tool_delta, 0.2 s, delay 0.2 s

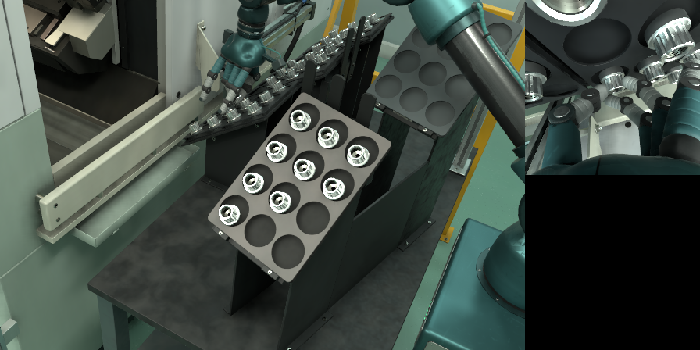R 15 682 1119, -9 99 -8, -67 -12 -73, 4, tips 0 -14 144, 35 87 142, 12 19 147, -12 -3 139, -35 77 145. Camera 860, 7 63 77, 99 -10 0

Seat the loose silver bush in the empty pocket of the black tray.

R500500500500500500503t500498500i500500500m500502499r500500500l500500500
